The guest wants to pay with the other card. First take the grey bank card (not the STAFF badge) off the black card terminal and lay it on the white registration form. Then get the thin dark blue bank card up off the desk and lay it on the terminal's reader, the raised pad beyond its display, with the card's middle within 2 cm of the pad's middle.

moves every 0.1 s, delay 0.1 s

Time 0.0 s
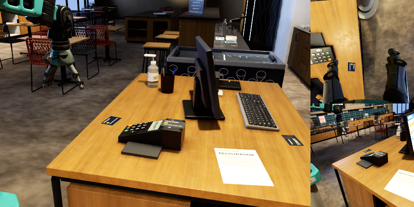C520 R420574489500600501402500520106t500436622i519562623m500562623r481562623

hold
Ri500502499r500502499
Ri500509496r500509496
Ri500512494r500512494
Ri500520488r500520488
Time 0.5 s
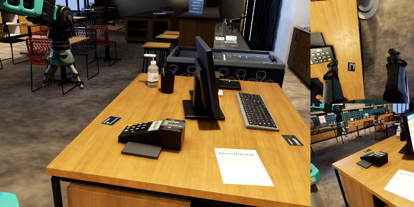C520 R420574489500600501402500520106t500436622i519567622m500562623r481567622

hold
Ri500512491r500512491
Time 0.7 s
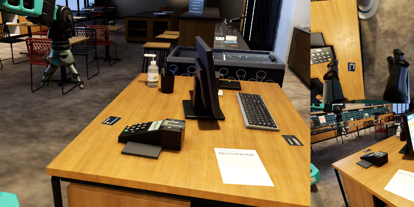C520 R420574489500600501402500520106t500436622i519578616m500562623r481578616

hold
Ri500503497r500503497
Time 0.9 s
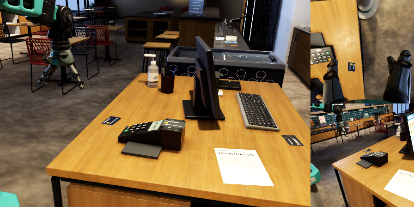C520 R420574489500600501402500520106t500436622i519583611m500562623r481583611

hold
R506500500500503499500t500504500m500496500
R516501499501507498500t500507500m500493500
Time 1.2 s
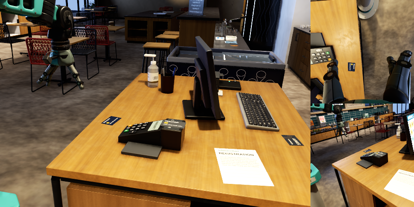C520 R420574489500600501402500520106t500436622i519584611m500562623r481584611

R527503499501512497500t500510500m500490500
R536505499501517496500t500511500m500490500
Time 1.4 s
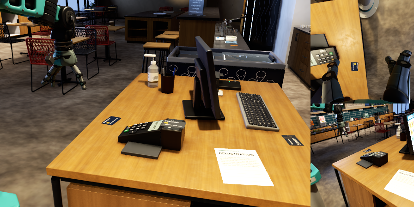C520 R424574489502600501404502527102t500441622i519583611m500557624r481583611

R543507499502521494500t500510499m500489499
R547509499503524493500t500508499m500489498
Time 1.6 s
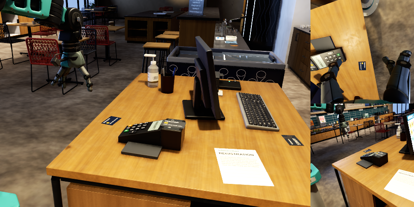C520 R435576488507600502410505544086t500448622i519583611m500549624r481583611

R548510498503526492500t500506500m500489495
R547510498504527491500t500506500m500495498
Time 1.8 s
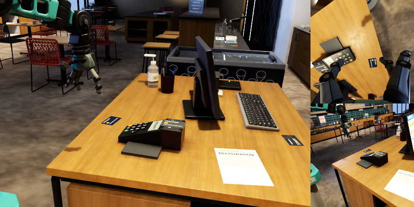C520 R443578488511599502418508556077t500451622i519583611m500544623r481583611

R546510498504526490500t500506497m500495495
R545511499504526490500t500508494m500497496
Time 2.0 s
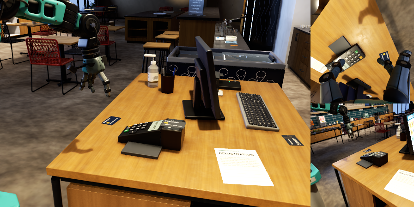C520 R456580487520598502435512575069t500455622i519583611m500539620r481583611

R545510499505526490500t500503497m500498499
R546510498505526489500t500508502i500501499m500486496r500501499
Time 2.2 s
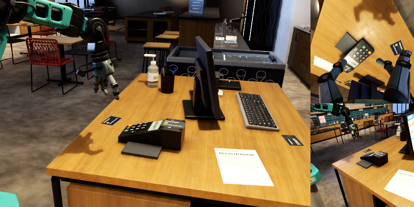C520 R465582487527596500452513587063t500459619i519583611m500537617r481583611

R547511499505525489500t500501499i500503497m500500499r500503497
R548512499506525489500t500505498m500498500
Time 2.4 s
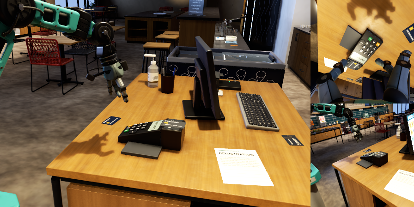C520 R476585486534594498470513594054t500461620i519583612m500530616r481583612

R548511498506524489500t500511497i500501499m500490498r500501499
R548511498506523490500t500518495i500498501m500477493r500498501
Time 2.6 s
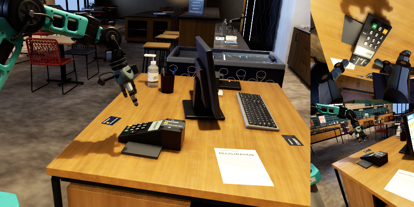C520 R486587485541591495488510599053t500464618i519583612m500531617r481583612

R546512498506520491500i500496503r500496503
R542511499505517492500t500494498i500505496m500511501r500505496
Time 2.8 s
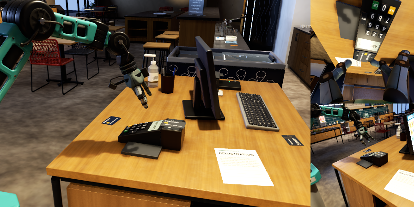C520 R494589485545589493501507600032t500472616i519580614m500519613r481580614

R536510499504513493500t500487499i500509493m500522504r500509493
R532509499503510494500m500522504
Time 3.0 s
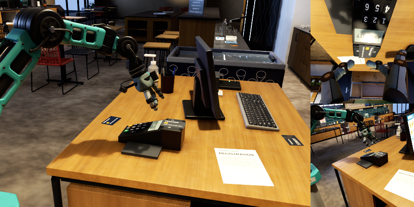C520 R504592484549587490515503599040t500470615i519582612m500525615r481582612

R526508499502507496500i500503497r500503497
R520508500501505498500i500501499r500501499
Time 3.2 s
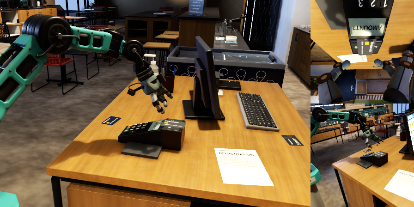C520 R509593484551585489520501598054t500465614i519586609m500534616r481586609

R515506499t500498500
R510506499500501500500
